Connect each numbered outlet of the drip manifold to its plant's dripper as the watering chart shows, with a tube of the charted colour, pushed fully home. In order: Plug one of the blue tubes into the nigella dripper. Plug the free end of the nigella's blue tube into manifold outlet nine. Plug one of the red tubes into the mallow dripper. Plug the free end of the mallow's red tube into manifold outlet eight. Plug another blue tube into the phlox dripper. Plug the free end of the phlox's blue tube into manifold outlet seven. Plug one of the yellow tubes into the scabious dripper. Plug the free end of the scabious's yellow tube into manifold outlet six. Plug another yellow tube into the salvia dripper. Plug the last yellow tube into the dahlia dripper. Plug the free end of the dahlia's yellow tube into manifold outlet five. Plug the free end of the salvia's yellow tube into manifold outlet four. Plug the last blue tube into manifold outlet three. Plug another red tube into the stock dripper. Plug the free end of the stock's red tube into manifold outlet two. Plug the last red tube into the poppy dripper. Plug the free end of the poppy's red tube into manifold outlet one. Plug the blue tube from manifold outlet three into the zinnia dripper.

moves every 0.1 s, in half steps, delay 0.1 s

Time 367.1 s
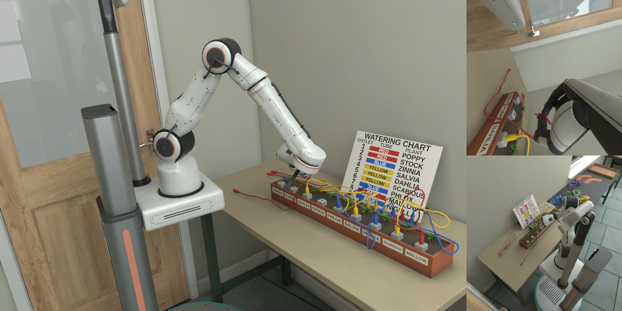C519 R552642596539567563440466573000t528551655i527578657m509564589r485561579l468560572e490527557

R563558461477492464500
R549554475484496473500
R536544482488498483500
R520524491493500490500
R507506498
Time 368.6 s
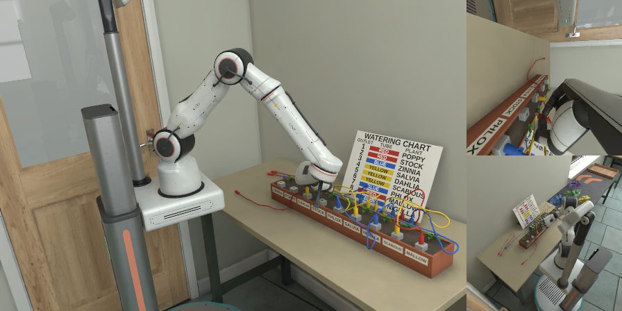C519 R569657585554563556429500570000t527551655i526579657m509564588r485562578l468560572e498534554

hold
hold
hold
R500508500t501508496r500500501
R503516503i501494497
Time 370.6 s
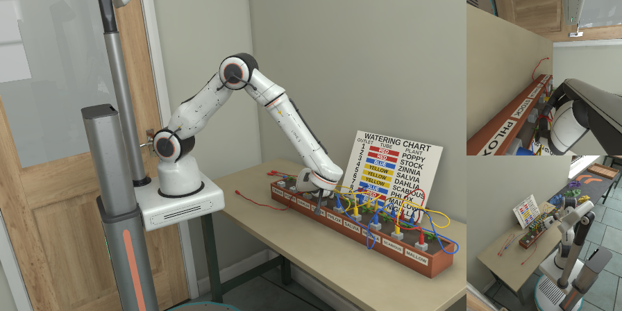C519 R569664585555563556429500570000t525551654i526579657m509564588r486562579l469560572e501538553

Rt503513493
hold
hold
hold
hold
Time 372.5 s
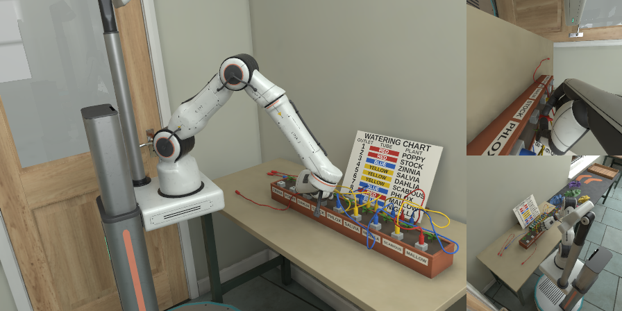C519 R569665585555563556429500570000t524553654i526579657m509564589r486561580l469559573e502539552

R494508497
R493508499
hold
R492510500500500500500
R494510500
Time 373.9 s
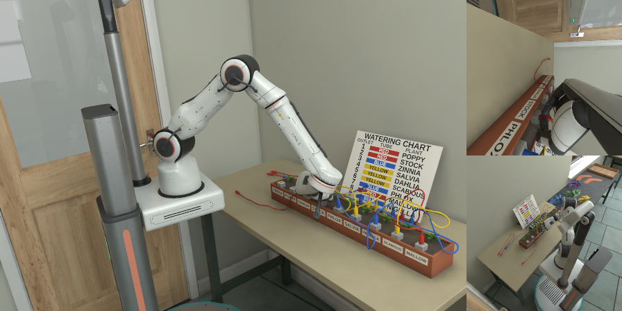C519 R569666585555562556429500570000t524552655i526580658m509564589r486562579l469560572e502540552

R497500500t500498500i499502500
R499498501t501498500i500503500
Rt500497500i499503500
Rt500497500i500504500m500500501r500500501l500500501
Rt500499500i500503499m500498507r500500504l500500504
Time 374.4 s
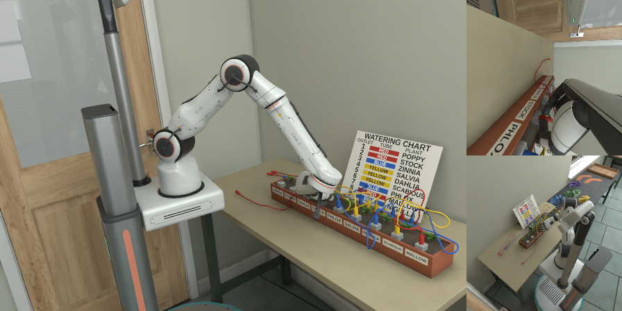C519 R569666585555563556429500570004t524549655i525583658m509564589r486562579l469560572e502540552

Rm500499508r500497508l501497507
Ri500500499m500500508r500494507l501496508
Rt501499500i500501500m500500508r500497507
Rm500498506r500499506l500500502
R493496493t500495500i499505500m500499505l501500502
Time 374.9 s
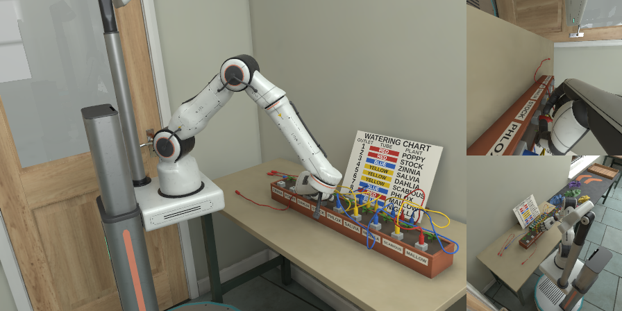C519 R569666585555563556429500570005t524548655i525586657m509563602r486557590l469556581e502540552

R483490483t500493500i499506500r500500503l501500502
R476488476l501500502
R474488475l500500502
R473488474i500501499
R473488474
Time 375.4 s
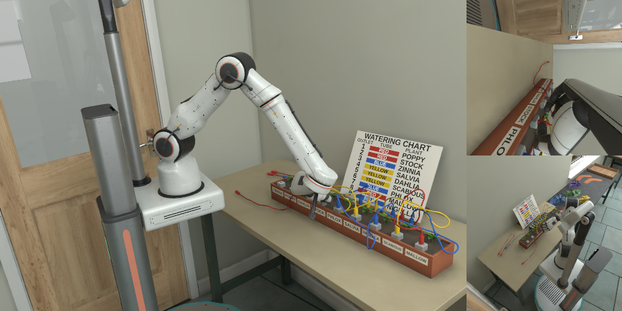C519 R564664579555562556429500570015t524541655i525592657m509562605r486557594l469556584e499537550

R476466488500502503500
R475430509500504506500
R472404532500508511500
R464404549502512516500
R459420566502514518500
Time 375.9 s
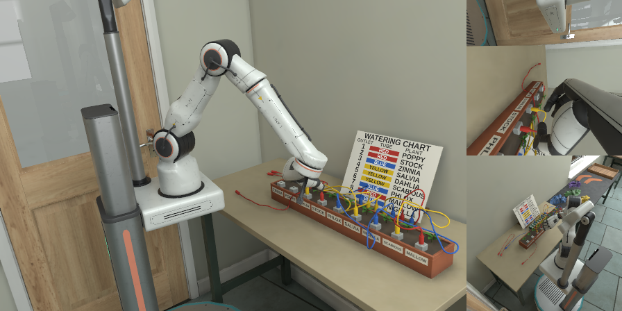C519 R557648581554566553433496574015t524541655i525593656m509562605r486557594l469556585e488527553

R449450584505516521500
R444476596505516524500
R444496599505516524500
R444504599505516524500
R442506600505518524500
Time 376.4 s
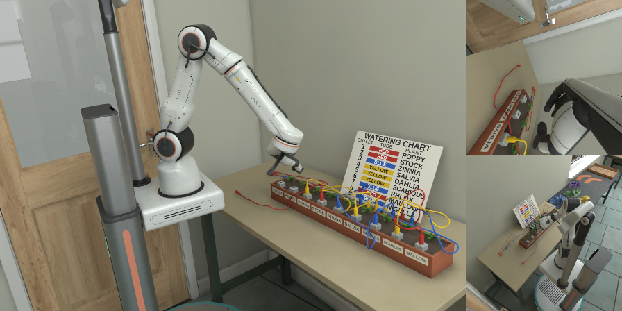C519 R544639602548575545447484583015t524541655i525593656m509562605r486557594l469556585e471515567

R462502571505520524500
R493494521506522525500
R525488474506518520500
R540486444504512513500
R536492448
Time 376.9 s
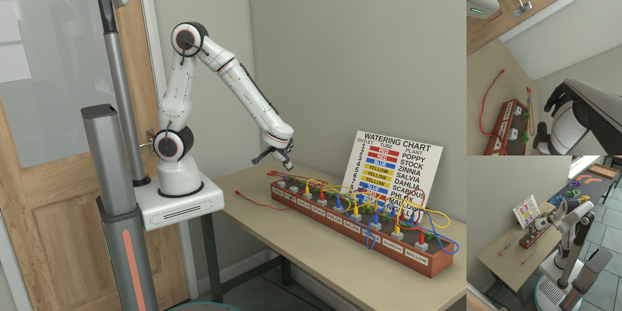C519 R540639612539583539469472591015t525541655i525593656m509562605r486557594l469556585e465512572

R517496474
R503500497
R499500501497502500500
hold
hold
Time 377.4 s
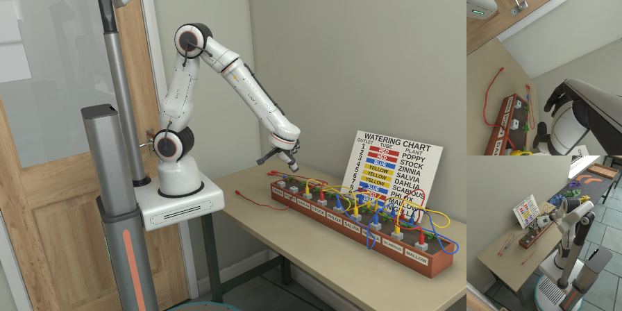C519 R543638606538584539471471591015t525541655i525593656m509562605r486557594l469556585e468513569

B496499500
B484498500
B468496500
R491496497501500499500 B456495500
B453494500
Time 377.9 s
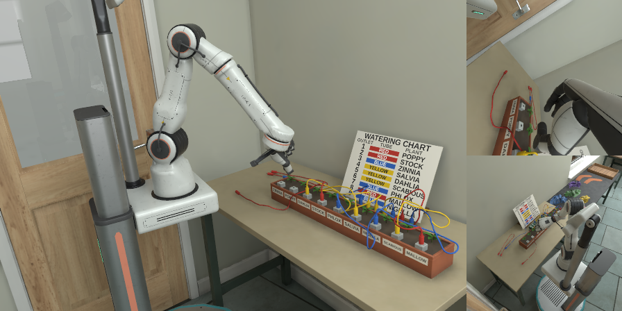C519 R535638601538584538471471591015t525541655i525593656m509562605r486557594l469556585e462513566

R500500500 B459495500
B472496500
hold
hold
hold
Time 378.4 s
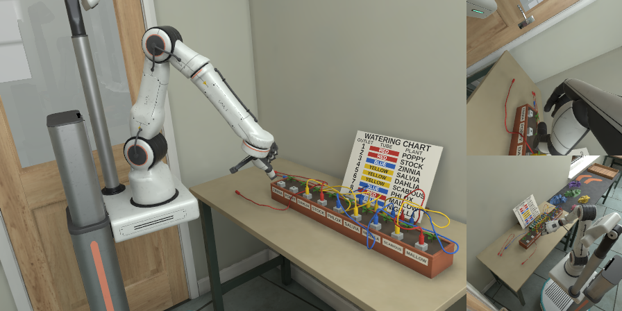C519 R521638592539584539471471591015t525541655i525593656m509562605r486557594l469556585e447513556

hold
hold
R488516521500504506500
R477534547502512516500
R467548568502522530500
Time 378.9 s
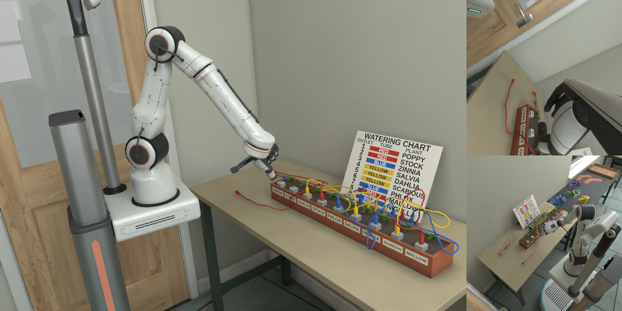C519 R521641596536585538475470592015t525541655i525593656m509562605r486557594l469556585e448513557

R463554576502530541500
R463554576502536547500
R466550570502538549500
R464548566502540549500
R467550563502542549500
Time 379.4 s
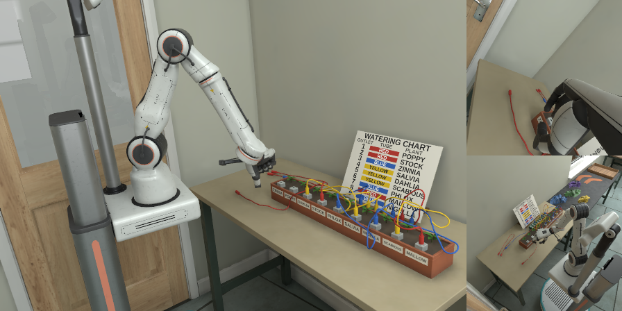C519 R512654614512594533512466593015t525541655i525593656m509562605r486557594l469556585e454516563

R468548561504542548500
R470548563504542548500
R467550566504542548500
R466552567502544544500
R464552568501542537500
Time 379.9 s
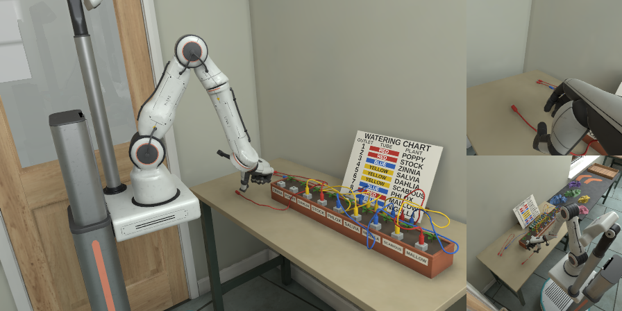C519 R501670634477590537563485576015t525541655i525593656m509562605r486557594l469556585e464521573

R461550566502536530500
R467540554502526518500
R474532541500518511500
R486518523500510503500
R494506509
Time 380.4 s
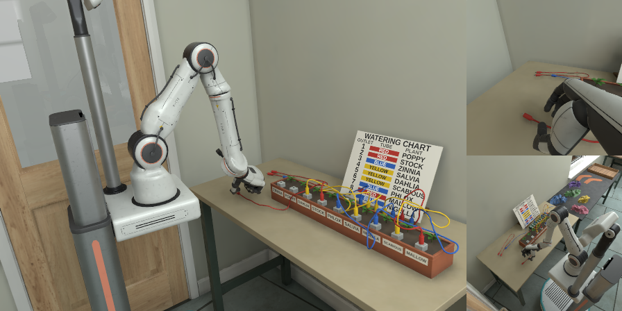C519 R493681649468584544581500558015t525541655i525593656m509562605r486557594l469556585e470529589

R497498500
hold
hold
hold
R489510520500502500500
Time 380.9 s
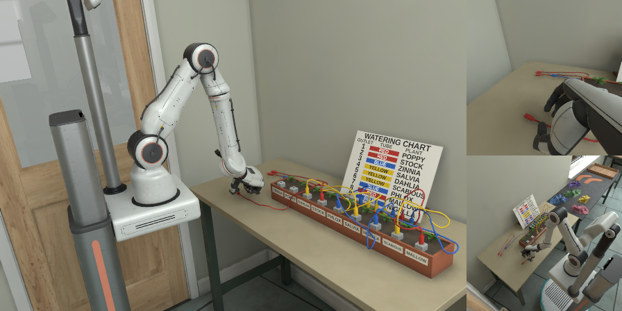C519 R492681650469584545582500557015t525541655i525593656m509562605r486557594l469556585e470529590

R479522541
R475526551500502500500
R478524546
R485524527500502500500
R494522506
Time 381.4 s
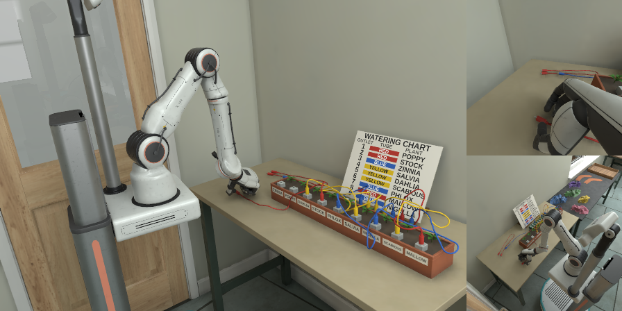C519 R487688661470584545583500556015t525541655i525593656m509562605r486557594l469556585e470534600

R500518497
R500514497
hold
Rt499505500i500496501
hold
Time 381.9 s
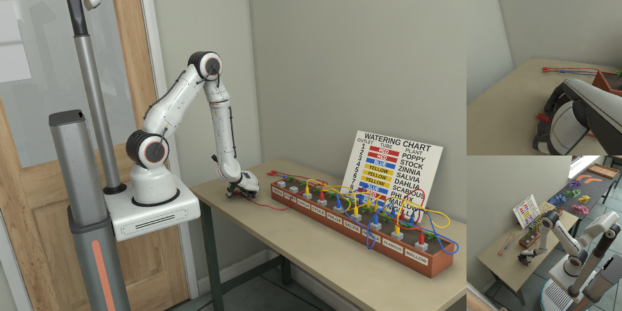C519 R487691662470584545583500555015t525541654i525592655m509562605r486557594l469556585e472537603

Ri500496501
Ri500496501
Rt499502501i500496501
Ri500496501
Rt499503500i500496500
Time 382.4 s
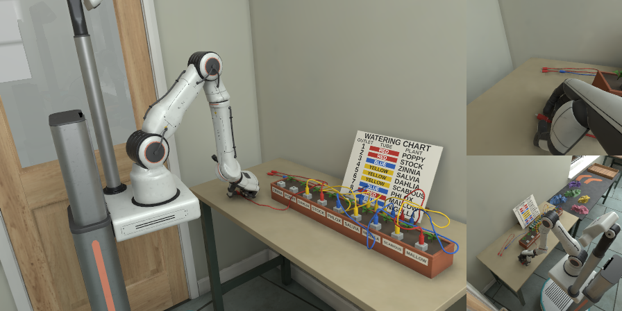C519 R488691662470584545583500555007t525545654i525586656m509562605r486557594l469556585e472537603

Rt499504500i500495500
hold
Rt499504500i501496500
Rt499499500i500501500
Rt499504498i501496498m500500499r500500498l501500498
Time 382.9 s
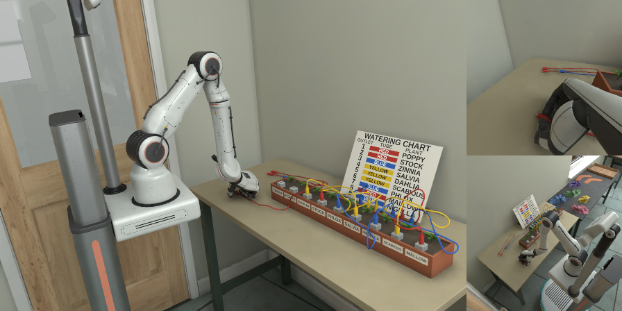C519 R487691662470584545583500555001t526549654i526581656m509562605r486557594l469556585e472537603

Rt500509496i502491495m500500495r500500496l501501496
Rt500513494i502487493r500500496
Rm500500495r500500496l501501496
Rt501513495i502488494m500500496r500500496l501501497
Rm500500496r500500496l501501497
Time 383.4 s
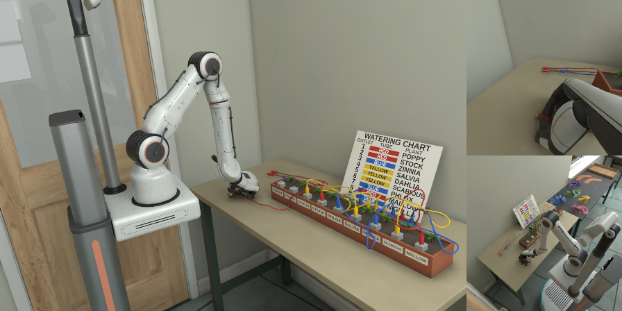C519 R487691662470584545583500555000t525551653i526579655m509562599r486557589l470557580e472538604

Rm500500496r500501496l500501497
Rm500500496r500501496l500500497
R499498499t501515493i502486492m500500496r499501496l500501497
R499492499t501516493i502485492m500500496r499501497l500501497
R499480499t502517493i503484492m500501497r499501497l500501497
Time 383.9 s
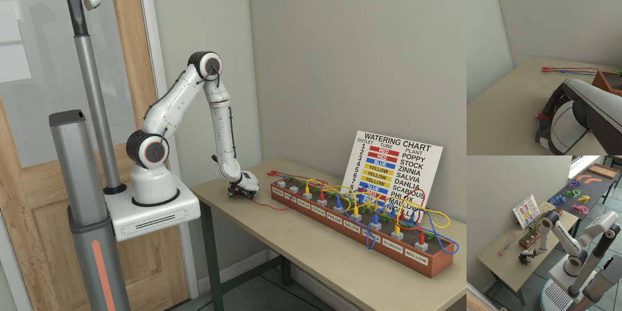C519 R487691662470584545583500555000t525551653i526579655m509562592r486558582l470559575e471537603

R500464497t502513495i503487494m500501497r500502498l500501498
R514450497493506493500t501509496i502490495m500502498r500502498
R539434494481516482500t501511495i502489494r500502499
R551426491474522475500t502514493i502486492r499502499
R548428488474522475500t503516492i503485491
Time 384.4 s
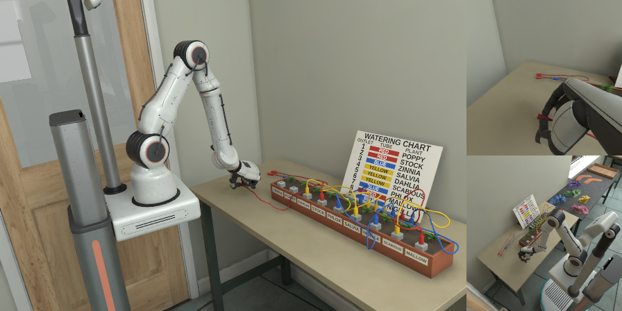C519 R494679660481590540588497548000t525551654i526579656m509564588r486560579l469560572e461527599

R539436485477518478500t503517492i503484491
R535438481480516481500
R531442477483514483500
R529442475484514485500
R528442471484512488500
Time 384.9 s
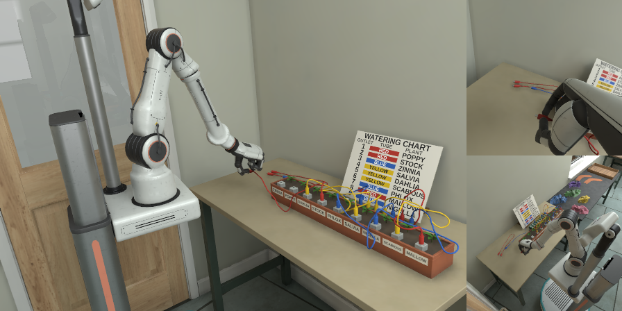C519 R505662655503597524593489534000t525551654i526578656m509564588r485561579l469560572e442514588

R525440468486510489500
R525438463486512489500
R525434457484512488500
R523428453483512489500
R523424450483510492500
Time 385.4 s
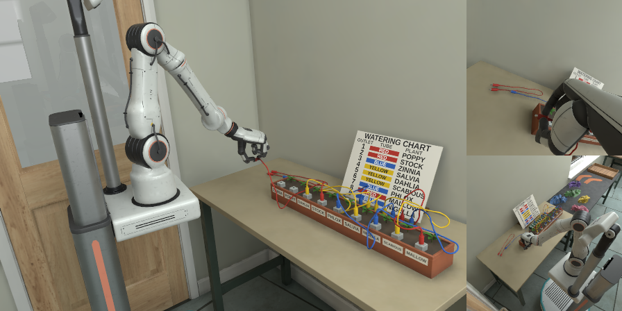C519 R513645645515598511595483526000t525551654i526579656m509564588r485561579l469560572e429509576

R520418444483510492500
R520414439481512493500
R523408436482512496500
R526404433482510496500
R529406433482508499500
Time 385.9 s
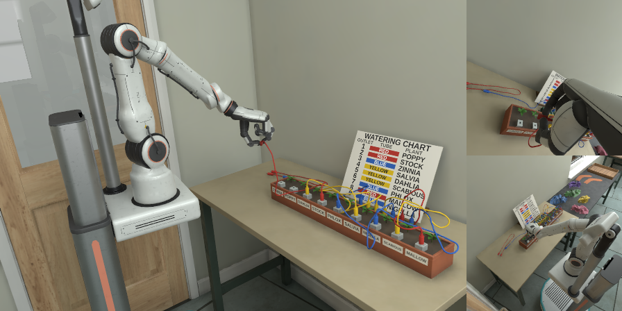C519 R518624630521598497596480519000t525551654i526579656m509564588r485561579l469560572e414508560

R533408434482510499500
R540408433482510499500
R543412433482508502500
R548416427482508502500
R554422424482510502500
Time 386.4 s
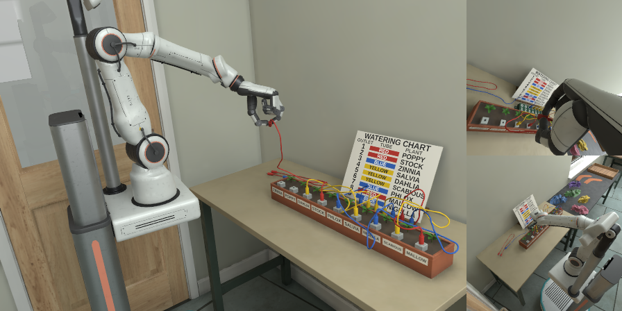C519 R528597609520596480597482514000t525551654i526579656m509564588r485561579l469560572e404510553

R558432420483510500500
R564442417483508500500
R568454413483508500500
R572464408483508500500
R573476410483508500500
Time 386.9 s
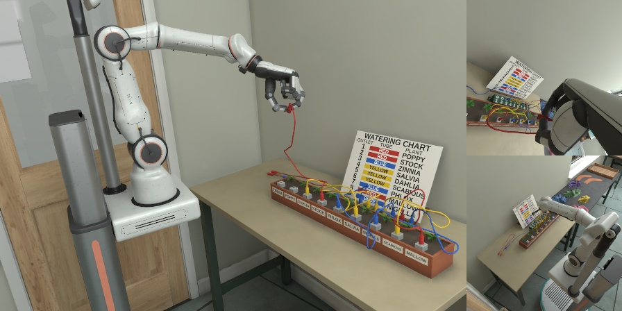C519 R545581586516592465599486508000t525551654i526579656m509564588r485561579l469560572e407509559

R578484411483506500500
R583496414484506499500
R588506418484506499500
R594520429484506499500
R598536442484504499500
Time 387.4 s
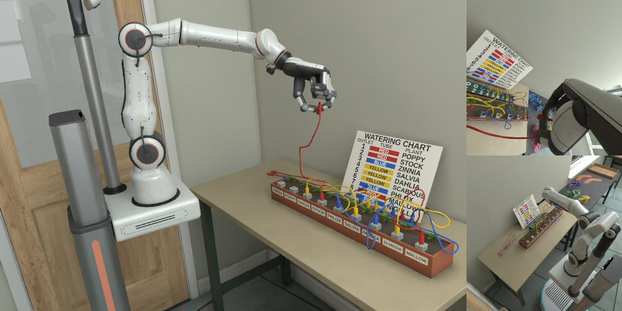C519 R567579562511587453599490504000t525551654i526579656m509564588r485561579l469560572e424508565

R598552462486504500500
R596566481486502500500t504517492i503484490
R589578503486500500500
R580586521487500499500
R566590541487500499500
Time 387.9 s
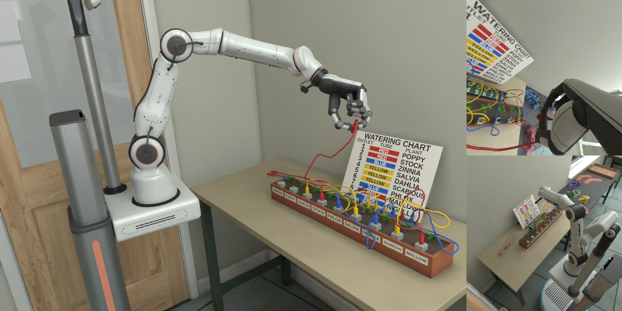C519 R590593554505582444600495502000t526551654i529579656m509564588r485561579l469560572e454516570

R552594553489500500500
R539596566490498499500
R528598572490498499500
R515596573492498500500t504517492i501483489
R508598575493498499500
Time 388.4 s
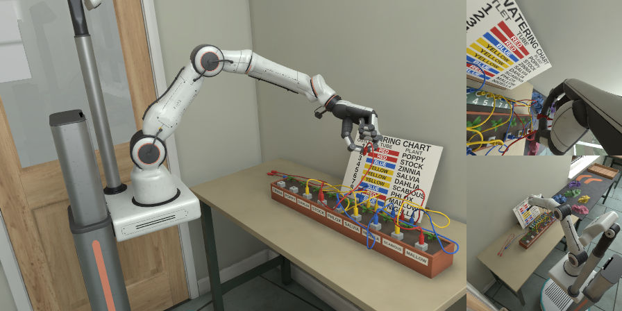C519 R604621570502576435600498501000t526551654i529579656m509564588r485561579l469560572e475530580

R503600575493498499500i503484491
R497602569493498502500
R494606564494498500500
R492606557494498500500
R489598548
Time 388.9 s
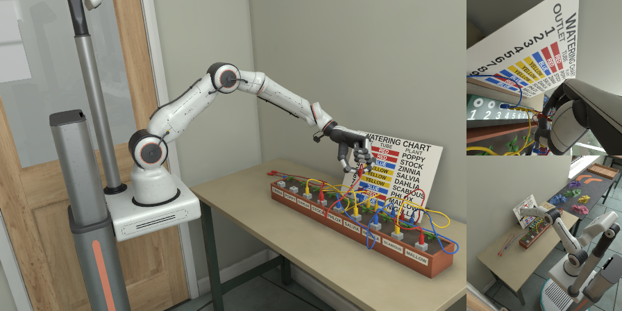C519 R605649589501572430600499501000t526552654i526579656m509564588r485561579l469560572e487547593

R488590541497498500500
R489574531497498500500
R491558524t503515493
R495534511
R497514503
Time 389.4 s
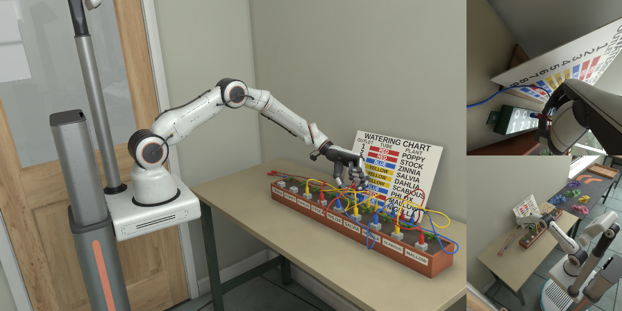C519 R603669598501570428600500502000t526552654i526579656m509564588r485561579l469560572e492563601

R497502500500500500500t503514494i503486492
Rt502509496i502490494m500500499r500501499l500500499
Rt502506498i501493496
Rt501506497
Rm500500501l501500500
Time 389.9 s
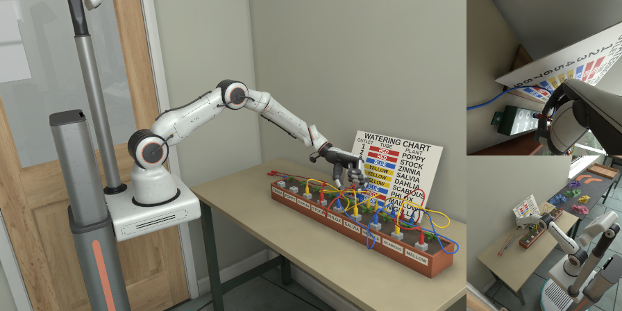C519 R602671598501569428600500502000t527551654i526579657m510564588r486562578l468560571e492564602

hold
hold
R499504496t501506498i501494496r500500501l501499501
R497512494
R497516492t501505498i501494497
R497516492
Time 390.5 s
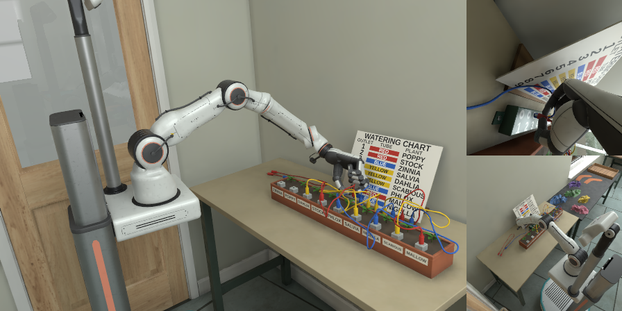C519 R602672598501569428600500502000t527551654i526579656m509564589r486561579l469560572e492565602

R497514494t498506497
R497510497
R500506497t499506498
hold
R500500500
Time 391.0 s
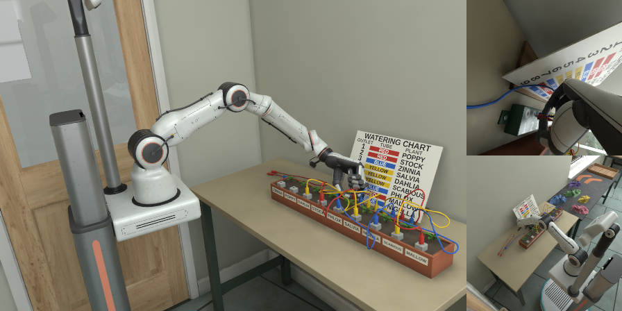C519 R602676597501569428600500502000t525551654i526579656m510564589r486561580l469559572e493567601

R499502504
R497502506
R496502507i501493497
R497502509
R497502509t501507497
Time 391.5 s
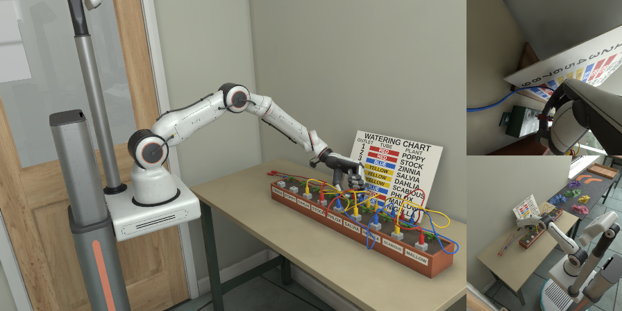C519 R602677598501569428600500502000t524551654i526579656m510564589r486561580l469559572e493568602

Rt501509496i502491495
Rt502510496i502489495
Rt502512495i502488494
Rt502513494i503487493
Rt502516493i503484491
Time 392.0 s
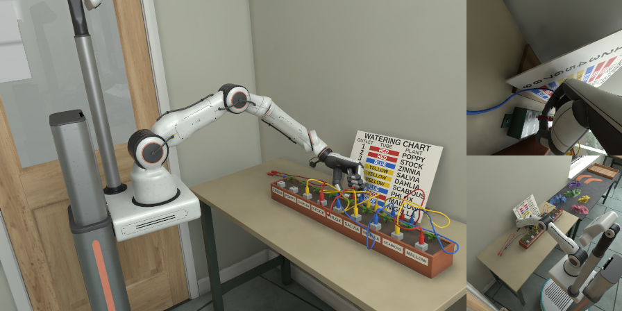C519 R602677599501569428600500502000t524551654i526579657m510564589r486561580l469559572e493568603

R497500500t504523487i505477485m500499501l501500501
R499500501t505527485i506473482
R499504501t505528484
R496510501
R496514501i506472481l500500499
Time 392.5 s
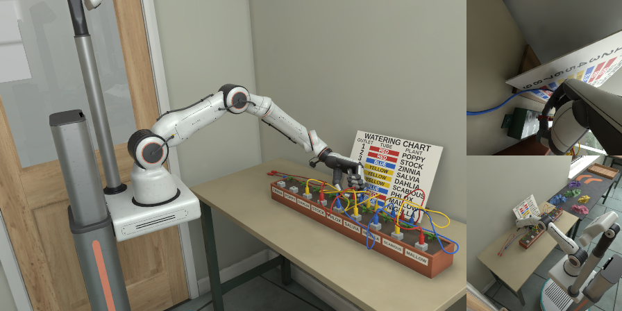C519 R602677599501569428600500502000t523552655i526579658m510563589r486561580l469559573e493569603

R494516500
R493516502
hold
R493516502
R493516502
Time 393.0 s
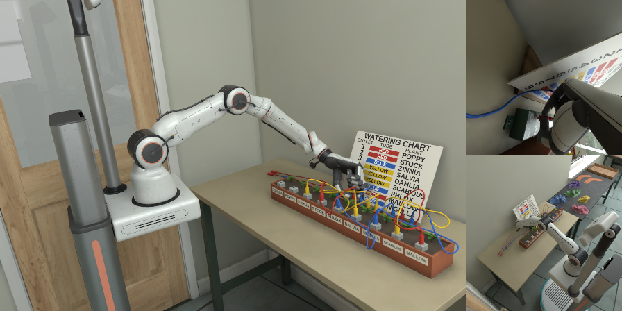C519 R602678600502569428600500502000t522553654i526580658m510563590r486561580l468559572e493570603

R496518501
R497518500
R496516499
R494516497
R494510497
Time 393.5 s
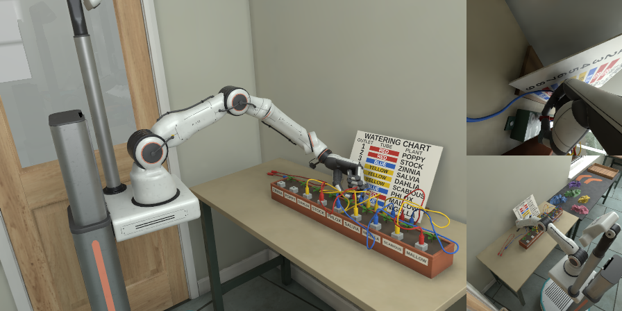C519 R602679600502569428600500502000t519553654i526580659m510563590r486561580l468559572e494571603

R494506497
R494506497
hold
hold
R493506496
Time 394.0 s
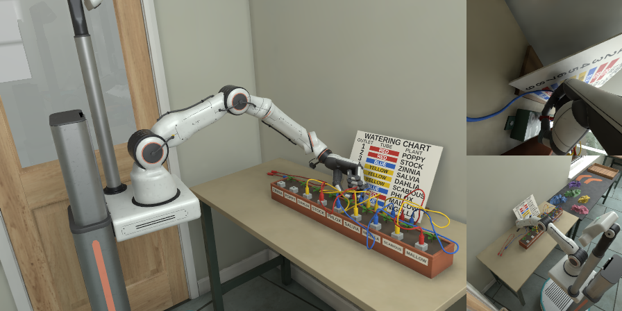C519 R602678600502570428600500502000t520553654i526580659m510563590r486561580l468559572e493570603

R491506494
R493510493
R494516494
R493520496
R490522496
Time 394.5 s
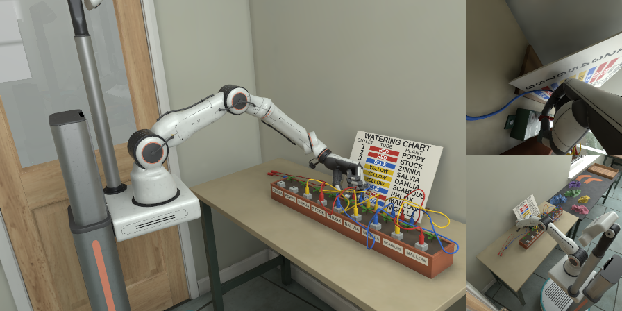C519 R602678600502569428600499502000t521553654i526580659m510563590r486561580l468559572e493570603

R490522499
R490524502
R492524500
R491522497
R491514494
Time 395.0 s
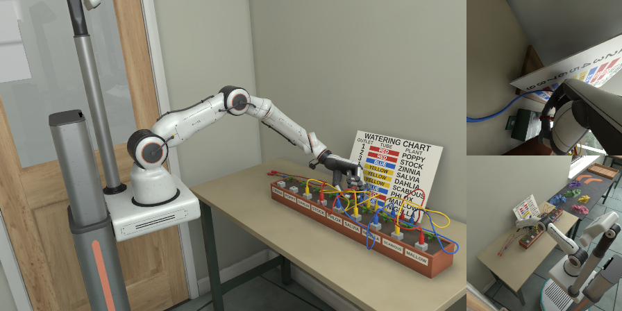C519 R602679600502569428600499502000t519553653i526580659m510563590r486561580l468559572e494571603

R491510494
hold
R491510497
hold
hold
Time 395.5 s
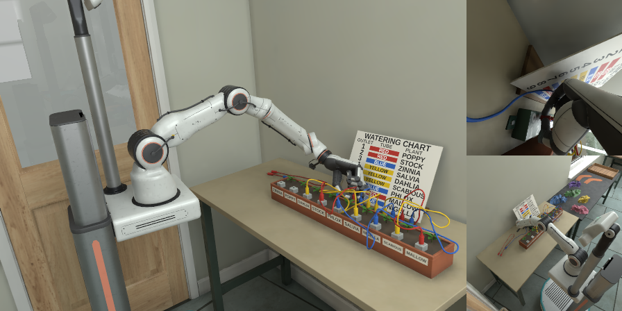C519 R602679600502569428600499502000t520553653i526580659m510563590r486561580l468559572e493570603

R493504496
R493500496t508526486m500501500
R494500497t506519490i504479485m500500503r500499502l501499502
R494500497t504504497i501495493m499498510r500498504l501497507
Rt503493500i499507497m499500511r500497512l501498508
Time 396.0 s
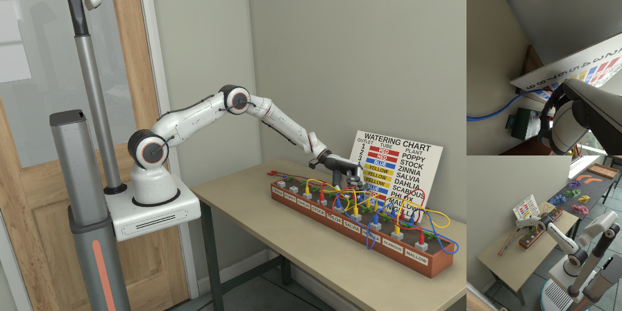C519 R602679600502570428600500502000t521553654i526580659m510564590r486561580l469559572e493569603

Rt503491501i499508498m500500509r500497510l501498509
Rt501490502i498508500m500501505
Rt500496501i498506501m500500503r500500503l501499503
Rm500500502r500500502l501500502
R499496499t500501500m500499502
